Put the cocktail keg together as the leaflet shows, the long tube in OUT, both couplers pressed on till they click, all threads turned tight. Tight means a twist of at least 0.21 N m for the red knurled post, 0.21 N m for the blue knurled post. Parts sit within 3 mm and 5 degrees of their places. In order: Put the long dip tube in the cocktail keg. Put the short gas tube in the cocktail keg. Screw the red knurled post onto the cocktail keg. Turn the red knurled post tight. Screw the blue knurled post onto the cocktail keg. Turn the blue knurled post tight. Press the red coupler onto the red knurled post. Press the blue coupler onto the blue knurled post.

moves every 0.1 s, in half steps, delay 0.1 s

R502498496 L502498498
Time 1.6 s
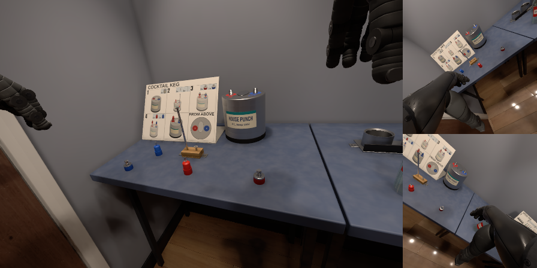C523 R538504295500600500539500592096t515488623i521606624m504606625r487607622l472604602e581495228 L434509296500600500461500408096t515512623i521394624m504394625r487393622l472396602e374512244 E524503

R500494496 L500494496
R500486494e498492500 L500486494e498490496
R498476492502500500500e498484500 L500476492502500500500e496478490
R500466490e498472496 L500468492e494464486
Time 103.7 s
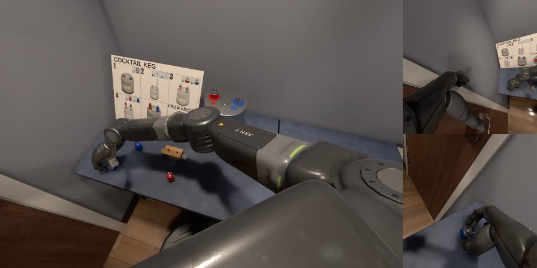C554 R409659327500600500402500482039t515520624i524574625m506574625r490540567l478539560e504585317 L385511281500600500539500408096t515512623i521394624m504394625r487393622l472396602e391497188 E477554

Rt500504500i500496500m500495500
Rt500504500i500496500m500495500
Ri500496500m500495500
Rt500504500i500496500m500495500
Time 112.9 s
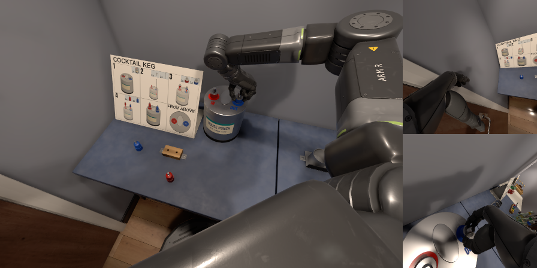C554 R538610374500600501600500507023t514527624i523566625m506564625r490543556l478541551e578540337 L385511281500600500539500408096t515512623i521394624m504394625r487393622l472396602e390497188 E477554

R500498500498518500500
Rt504515496
hold
R500500500t503511498i500495499m500494498
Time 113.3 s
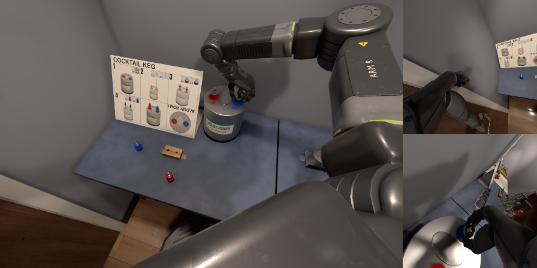C554 R538610374500600500599500487023t514527624i524566625m506565625r490543556l478541551e574539338 L384511281500600499539500408096t515512623i521394624m504394625r487393622l472396602e390497188 E477554

R500500500500498500500t500504499i500498499m500498499
Rt499500500i500501500m500501500
R500500500500496500500t499499500m500501500
R500500500500492500500t500498500i499502500m500502500
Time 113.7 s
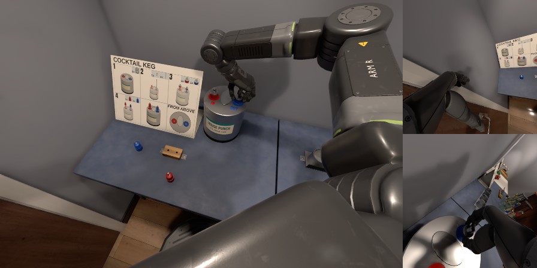C554 R538610374500600500599500488025t514526624i524567625m506566625r490543556l478541551e574539338 L384511281500600500539500408096t515512623i521394624m504394625r487393622l472396602e390497188 E477554

R500500500500470500500t500497500i500502500m500502500
R500498500500442500500t500495500i500504500m500506500r500499501l500499501
R502498500500412500500t500497500i500504500m500506500r500499502l501498503e547482478
R502498500500392500500t501498500r500498506l501498505
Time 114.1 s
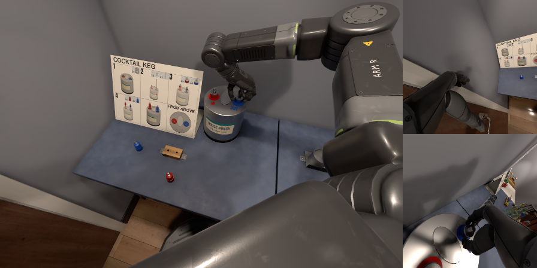C554 R538610374500600500600500510032t514523624i524570625m506569625r490543556l478541551e577538337 L384511281500600499539500408096t515512623i521394624m504394625r487393622l472396602e390497188 E477554

R502498498498382500500r500499504e580488456
R502498498500380500500m501500500r500497504
R500498498500380500500r500498503l500500502
R500498498500382500500r500499503
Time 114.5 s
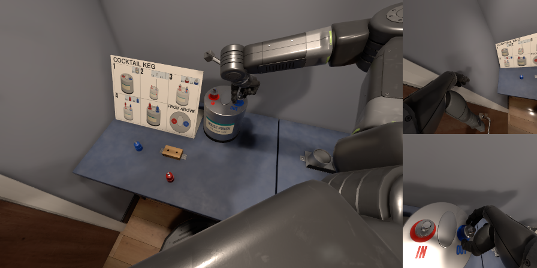C554 R538610375500600500561500579037t515521624i523573625m506574625r490540561l479539556e592536329 L384511281500600500539500408096t515512623i521394624m504394625r487393622l472396602e390497188 E477554

R502498500500390500500l500500502
R502498502500396502500r500501502l500500502
R502498502500406502500
R502498502500418502500
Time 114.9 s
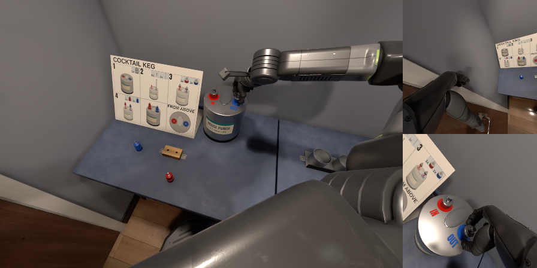C554 R537610374501600500484501599037t515521624i523573625m507573625r490540565l478539558e609541316 L384511281500600500539500408096t515512623i521394624m504394625r487393622l472396602e390497188 E477554

R500498502500426502500r500500501
R500498502498430502500
R500498504500430502500
R500500502500430500500
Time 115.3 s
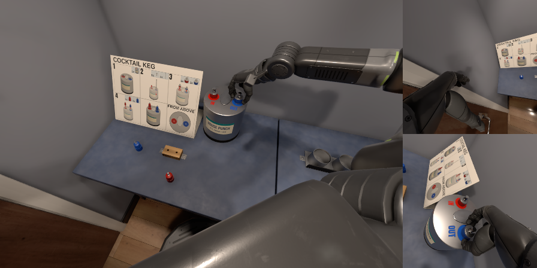C554 R537610374501600500434501575037t515521624i523573625m507573625r490540566l478539559e614543311 L384511281500600500539500408096t515512623i521394624m504394625r487393622l472396602e390497188 E477554

R500500502500430500500
R498498500500428500500
R498498500500422502500
R498498500500418502500
